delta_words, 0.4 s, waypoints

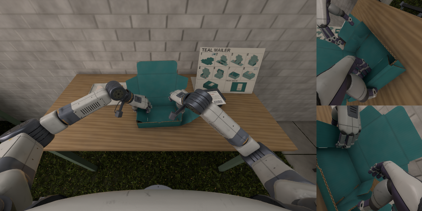R 102 474 401, 15 95 26, -54 -15 83, 80, tips 15 0 124, 21 94 125, 4 94 125, -13 95 122, -28 96 107. L -99 536 409, -9 97 24, -100 -7 -6, 43, tips 15 -20 124, 20 -79 125, 3 -77 124, -12 -73 122, -28 -76 109. Base. Head 0 50. Camera 1366, 0 76 65, 100 0 0

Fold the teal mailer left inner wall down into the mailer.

R right 3 up 4 near 7 tipnear 4 cw 28 tipleft 12 open 1t500501500i500500500m500500500r500500500l500500500 L left 3 down 9 away 1 tipleft 1 close 15t502484497i500508499m500505499r500499500l500500500 B500500500
